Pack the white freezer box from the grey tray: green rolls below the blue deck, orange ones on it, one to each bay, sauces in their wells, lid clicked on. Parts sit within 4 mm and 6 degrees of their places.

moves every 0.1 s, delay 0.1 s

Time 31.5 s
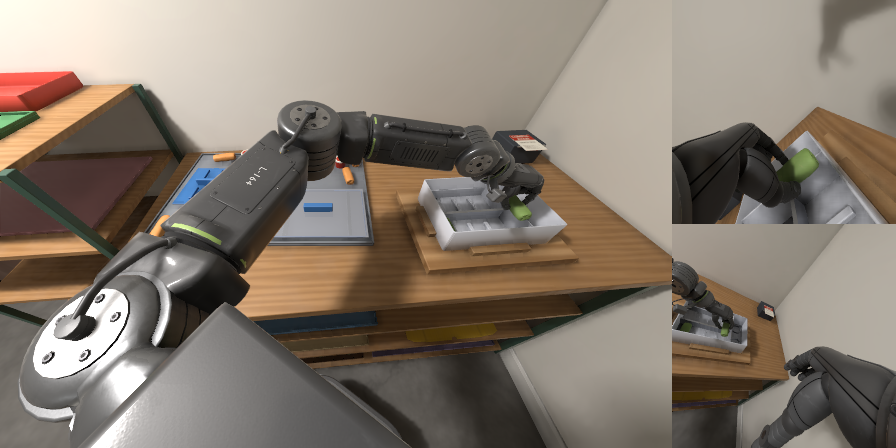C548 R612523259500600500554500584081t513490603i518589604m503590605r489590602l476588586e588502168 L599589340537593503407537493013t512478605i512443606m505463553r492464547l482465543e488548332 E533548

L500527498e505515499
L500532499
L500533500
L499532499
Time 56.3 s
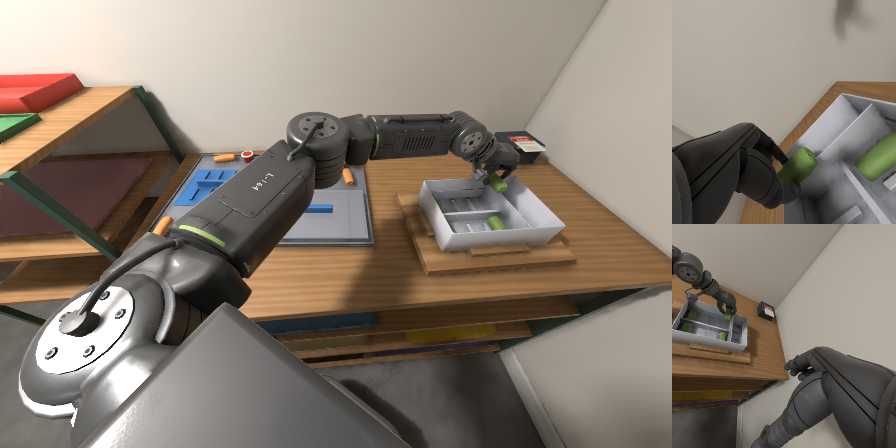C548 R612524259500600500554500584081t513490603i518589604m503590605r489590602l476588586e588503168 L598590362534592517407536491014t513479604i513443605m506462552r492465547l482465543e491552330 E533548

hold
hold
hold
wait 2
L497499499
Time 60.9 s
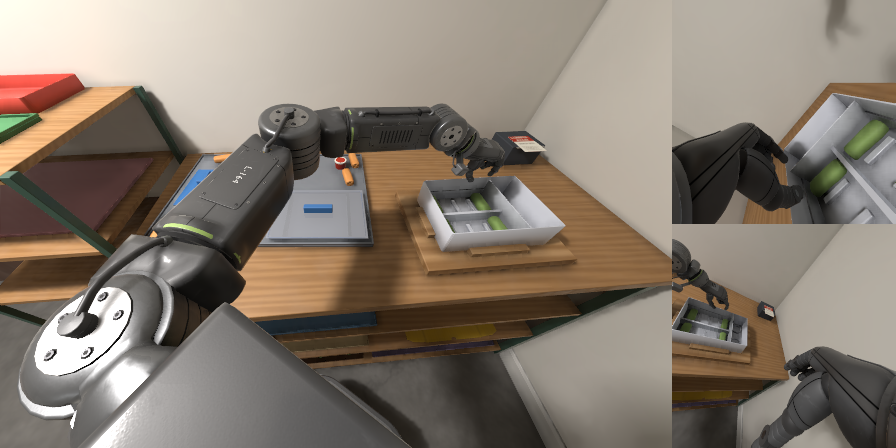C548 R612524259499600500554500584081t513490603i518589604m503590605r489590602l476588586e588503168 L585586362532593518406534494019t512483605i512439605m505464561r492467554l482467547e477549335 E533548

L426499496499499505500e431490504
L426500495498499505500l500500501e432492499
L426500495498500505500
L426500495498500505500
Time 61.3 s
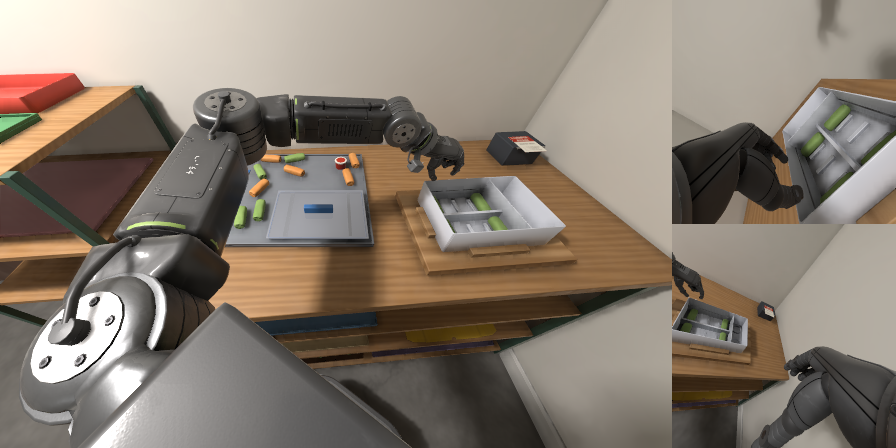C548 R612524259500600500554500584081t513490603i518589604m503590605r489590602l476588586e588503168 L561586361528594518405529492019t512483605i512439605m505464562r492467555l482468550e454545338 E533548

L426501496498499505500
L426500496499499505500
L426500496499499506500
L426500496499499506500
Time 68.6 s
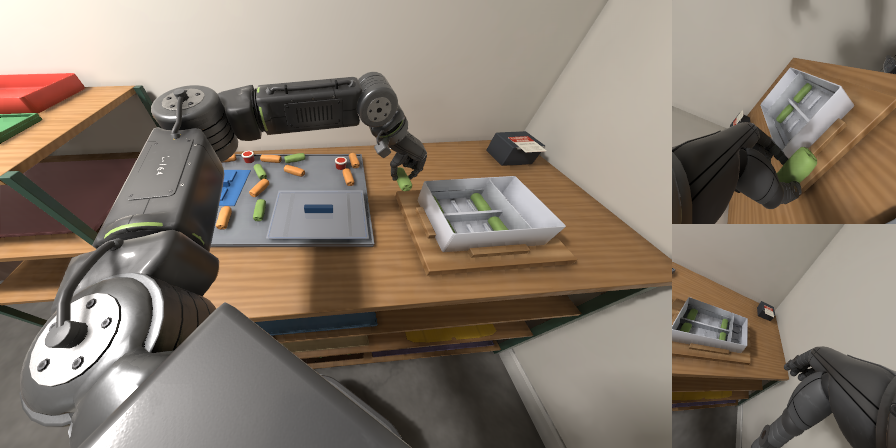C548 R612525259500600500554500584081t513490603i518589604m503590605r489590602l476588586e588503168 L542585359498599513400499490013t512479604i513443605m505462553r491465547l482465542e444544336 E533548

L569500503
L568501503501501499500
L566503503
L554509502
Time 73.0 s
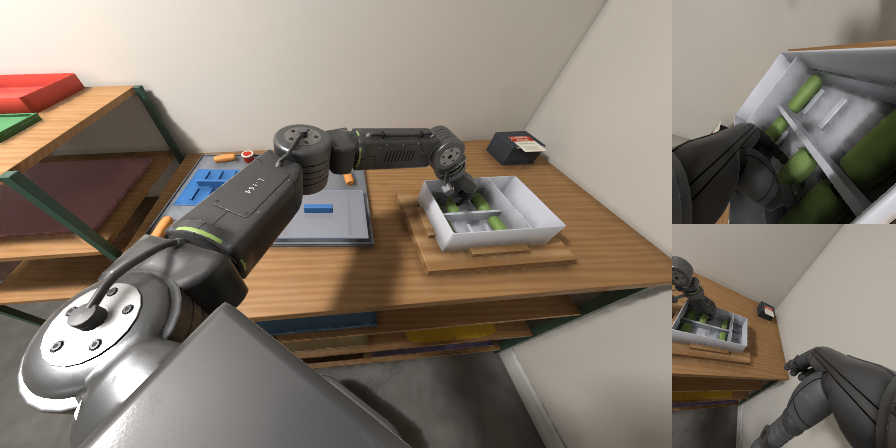C548 R612524259500600500554500584081t513490603i518589604m503590605r489590602l476588586e588503168 L578609361499599514400500494017t512481604i512440605m505463553r491465547l482465543e484557333 E533548

L499498500m500500505l500500504
L499487500m500500504l501501503
L498474500m500501503r500500502l501501503e500486500
L497460500500499500500m500500502r500500502l501501502e498478500
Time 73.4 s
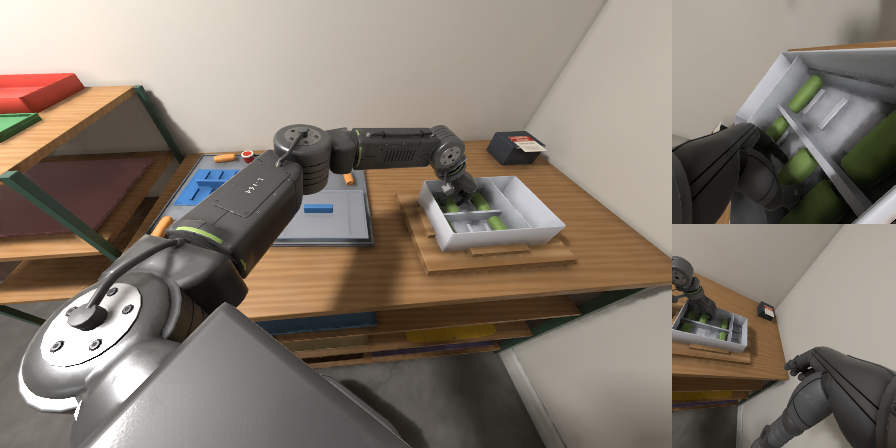C548 R612524259500600500554500584081t513490603i518589604m503590605r489590602l476588586e588503168 L578608361499599514400500494018t512482604i512439606m505463560r491466553l482466548e484557333 E533548

L492454501500498500500e493474501
L476459506500496500500l500500501
L457470513500495500500
L441483519500494500500
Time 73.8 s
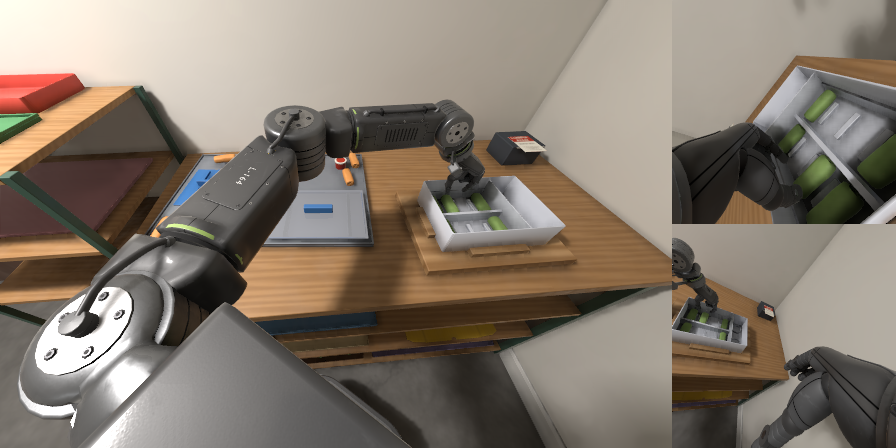C548 R612525259500600500554500584081t513490603i518589604m503590605r489590602l476588586e588503168 L575595361499599514400500492018t512482604i512439606m505463562r492466555l482467550e481550334 E533548

L433493522499494500500
L430497522499495500500e438498506
L430499522499495500500
L430500522500495500500
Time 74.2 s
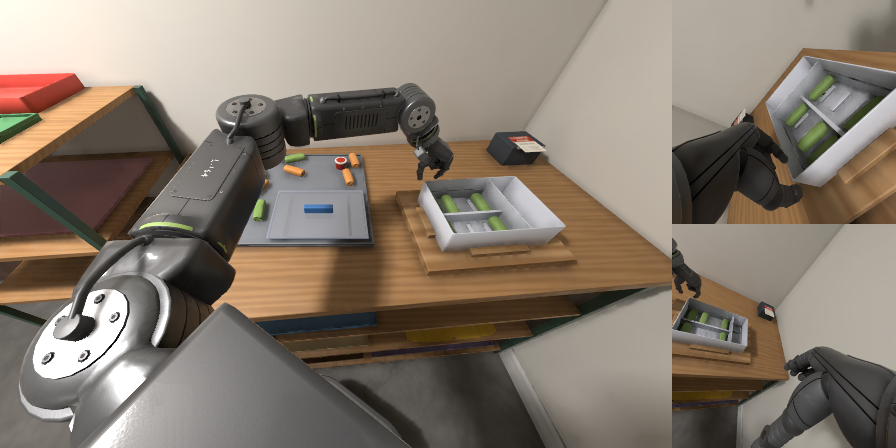C548 R612524259500600500554500584081t513490603i518589604m503590605r489590602l476588586e588503168 L556591368498599514401500485018t512482604i512439606m505463562r491466555l482467550e462548338 E533548

L430501522500494500500
L430500522499494501500
L430500522499494501500e449504489
L430500522499495501500e452504487
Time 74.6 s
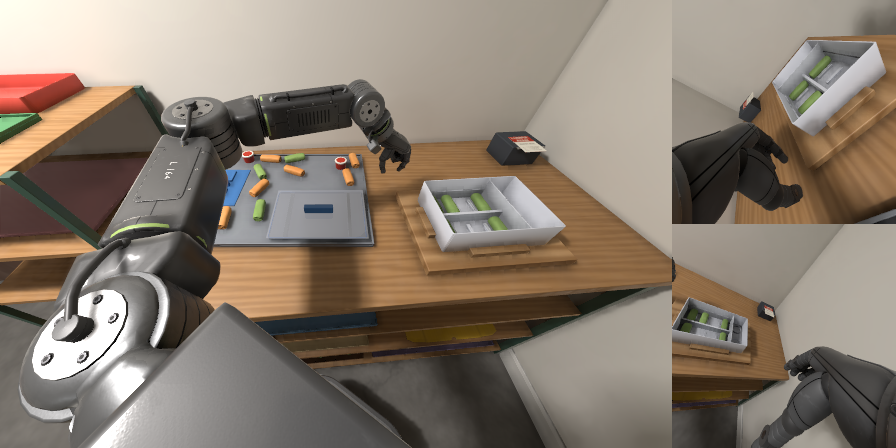C548 R612524259500600500554500584081t513490603i518589604m503590605r489590602l476588586e588503168 L533591376498599514402501479018t512482604i512439606m505463562r491466555l482467550e443549337 E533548

L430500522500495501500e456504486
L431500521500495500500e458505484
L431500521500495500500e460505482
L431500522500494500500e465506483
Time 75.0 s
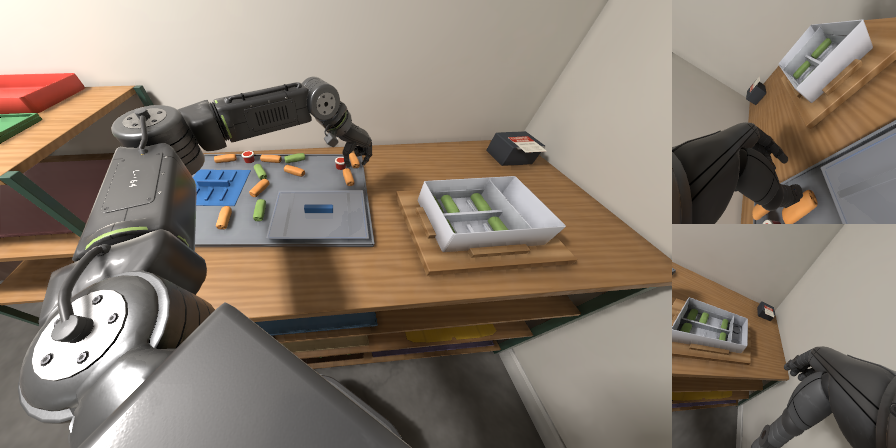C548 R613524259500600500554500584081t513490603i518589604m503590605r489590602l476588586e589503168 L510591383497599513404500473018t512482604i512439606m505463562r491466555l482467550e427550332 E533548

L431500522500494501500e469505483
L431500522500494501500e473505484
L431500521500495501500e476503484
L432500521500495500500
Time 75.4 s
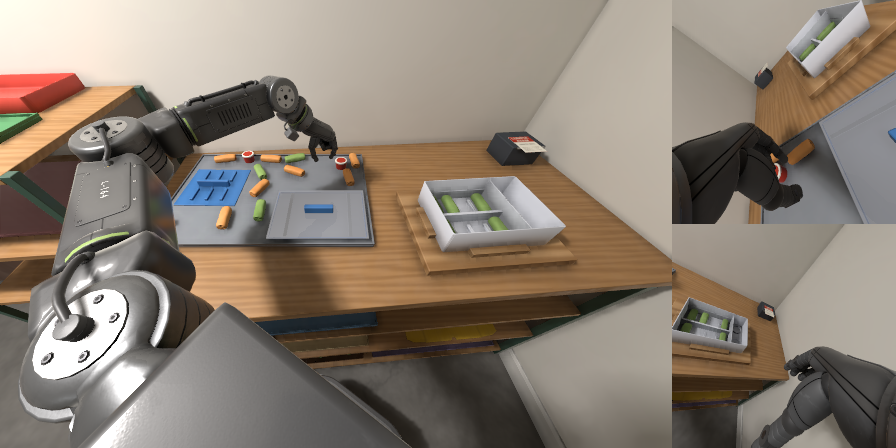C548 R613525259500600500554500584081t513490603i518589604m503590605r489590602l476588586e589503168 L487591391496599513406501467018t512482604i512439606m505463562r491466555l482467550e416552326 E533548

L432499521500495500500
L432500521500494500500
L432501521500494501500
L433506521500494501500
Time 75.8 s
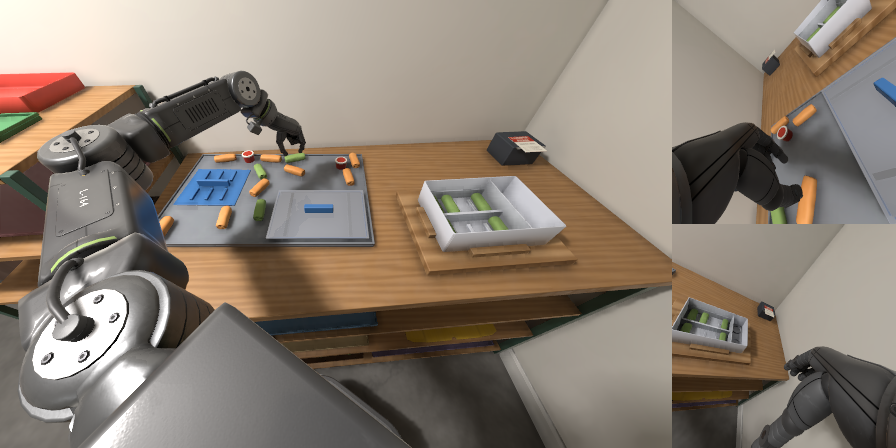C548 R613524259500600500554500584081t513490603i518589604m503590605r489590602l476588586e589503168 L465591398496599513408501462018t512482604i512439606m505463562r491466555l482467550e409553321 E533548

L436513520500494501500
L444524518500494501500
L455532514501494501500
L471534508
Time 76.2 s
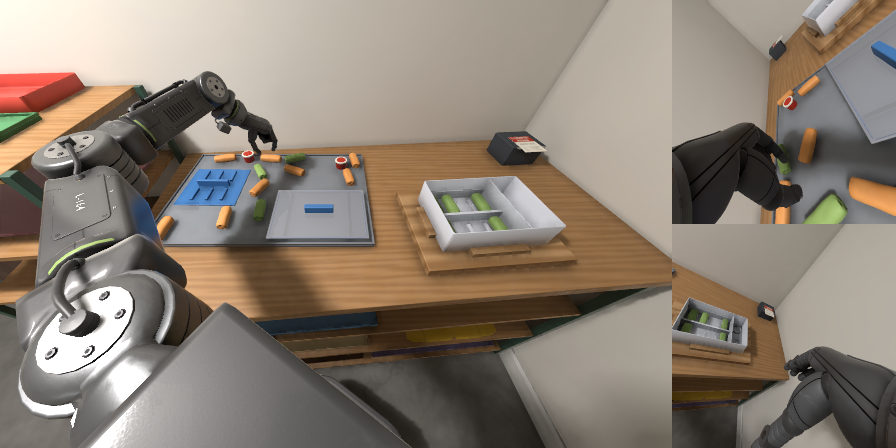C548 R613524259500600500554500584081t513490603i518589604m503590605r489590602l476588586e589503168 L443595405495599512410500455018t512482604i512439606m505463562r491466555l482467550e408554320 E533548

L485530503501497501500
L495519501
L499509499500498500500
L500502499500499500500
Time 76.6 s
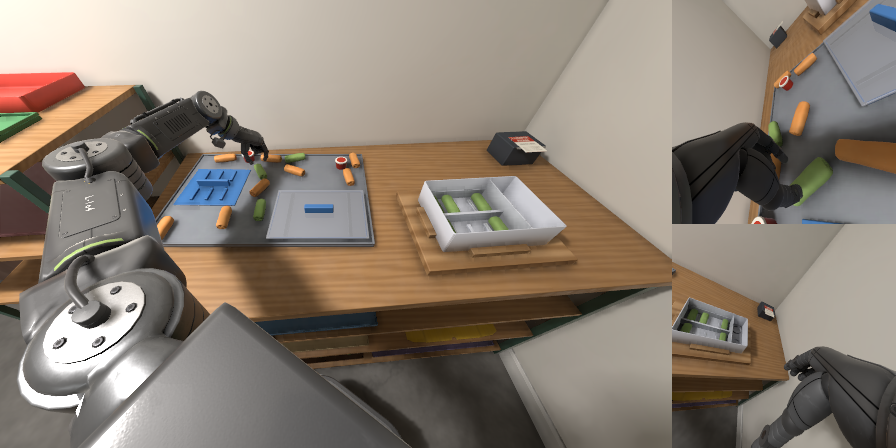C548 R613524259500600500554500584081t513490603i518589604m503590605r489590602l476588586e589503168 L436605408494599512412500452018t512482604i512439606m505463562r491466555l482467550e408557320 E533548

hold
hold
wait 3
L502498498
L503498498
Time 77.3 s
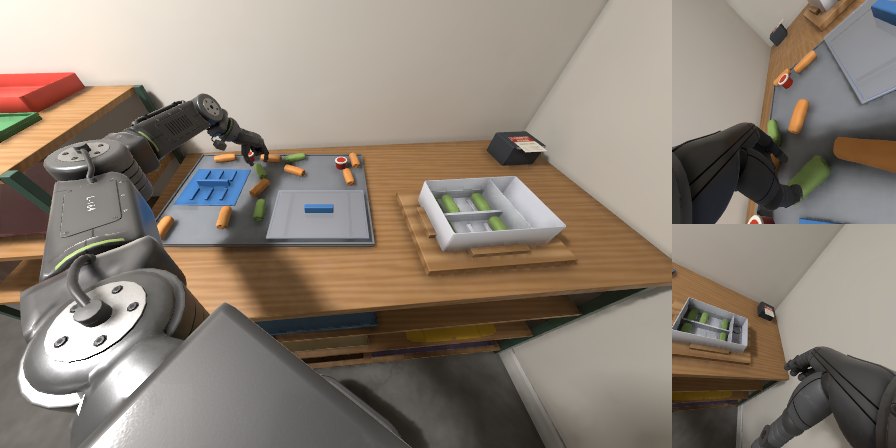C548 R613524259500600500554500584081t513490603i518589604m503590605r489590602l476588586e589503168 L436606408493599512413500451018t512482604i512439606m505463562r491466555l482467550e408557320 E533548

hold
hold
hold
L498507499500501500500t500502500i500499500
L496515500t500504500i500497500
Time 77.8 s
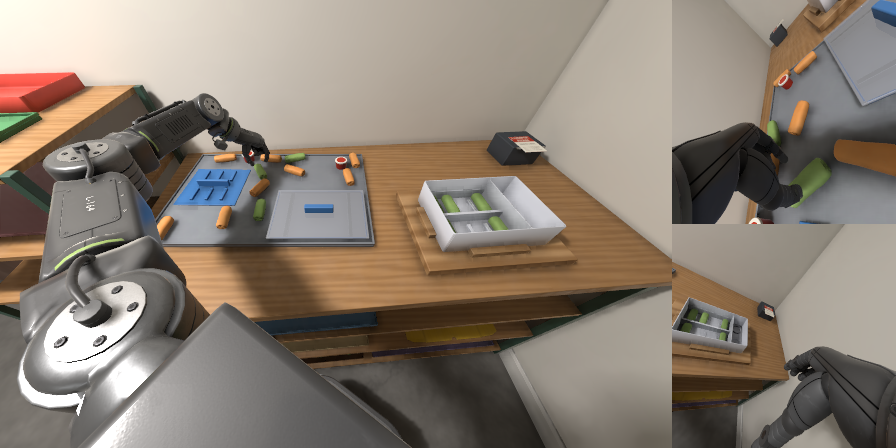C548 R613524259500600500554500584081t513490603i518589604m503590605r489590602l476588586e589503168 L436606408493599512413500451018t512482604i512439606m505463562r491466555l482467550e408557320 E533548

L496521500
L498521499
L499515499t501501500
Lt501500500
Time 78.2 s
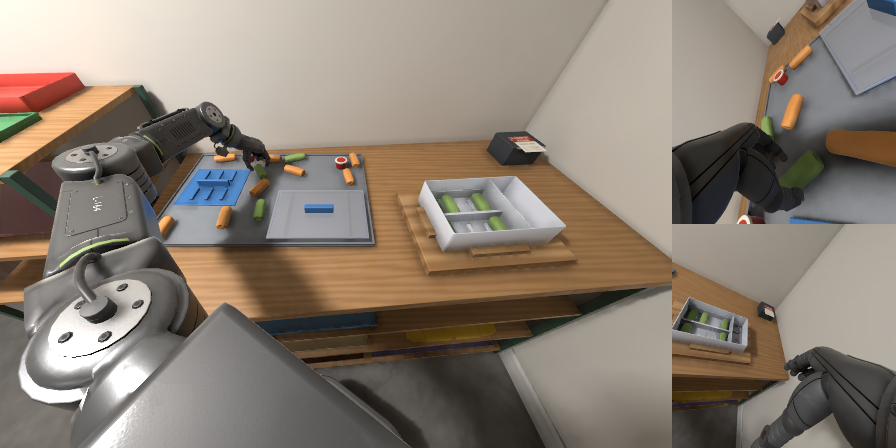C548 R613524259500600500554500584081t513490603i518589604m503590605r489590602l476588586e589503168 L435612408494599512412500452023t512485604i512436606m505463562r491466555l482467550e409559321 E533548

hold
hold
hold
Lt500494500i500507500
Lt500489500i501512500
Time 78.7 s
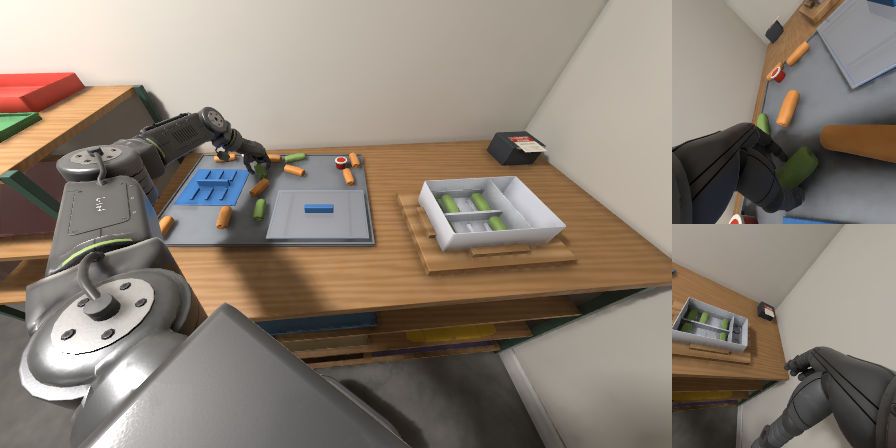C548 R613524259500600500554500584081t513490603i518589604m503590605r489590602l476588586e589503168 L435614408494599512412500452023t513485604i512436606m505463562r491466555l482467550e409559321 E533548

Lt500488500i501513500
Lt500493500i500502499
Lt500497499i500506498
Lt501492497i502511496m500500498r500500498l500500498
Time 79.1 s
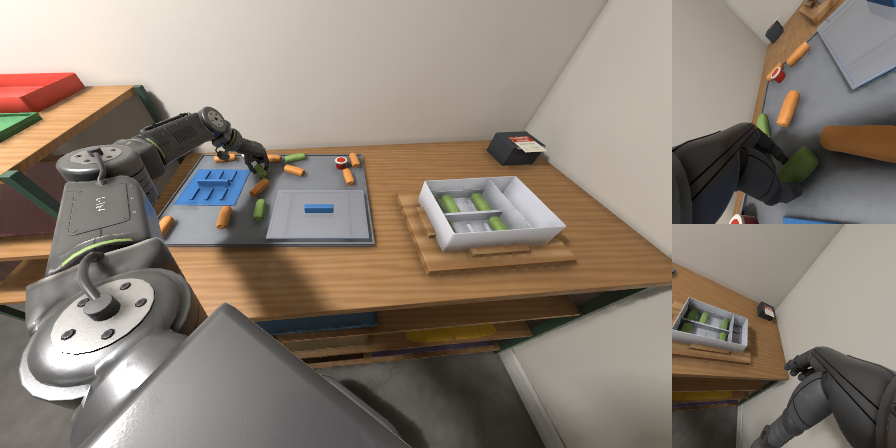C548 R613524259500600500554500584081t513490603i518589604m503590605r489590602l476588586e589503168 L435614408494599512412500452014t513479605i512442606m505463562r491466555l482467550e409559321 E533548

Lt501490496i502514496m500500497l501500498
Lt501488497r500500497
L501491498501501500500t501487497m500500497l501499498e498494499
L501478498r500500498
